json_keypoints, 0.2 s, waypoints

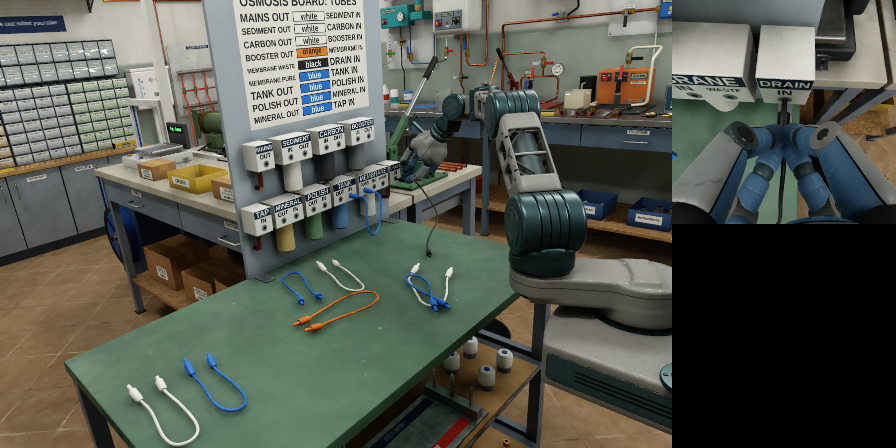R 737 -226 160, 63 3 -78, -51 -73 -45, 1, tips 0 -9 159, 10 0 160, 0 11 158, -12 0 158. Base. Camera -134 903 538, 69 -64 -34, -70 -71 -8
{"arm": {"points": [661.1, -229.3, 253.5, 742.0, -217.8, 165.0, 731.3, -233.2, 155.7], "thumb": [0.0, -8.6, 159.1], "index": [9.9, 0.0, 159.9], "middle": [0.0, 11.3, 158.0], "ring": [-12.3, 0.0, 157.8]}, "base": [0.0, 0.0, 0.000]}

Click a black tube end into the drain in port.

{"arm": {"points": [664.6, -228.6, 251.3, 745.4, -217.6, 162.7, 735.2, -232.3, 153.8], "thumb": [0.0, 4.2, 152.1], "index": [-10.0, 0.0, 148.9], "middle": [0.0, -4.3, 149.1], "ring": [3.0, 0.0, 149.7]}, "base": [0.1, 0.0, 0.000]}
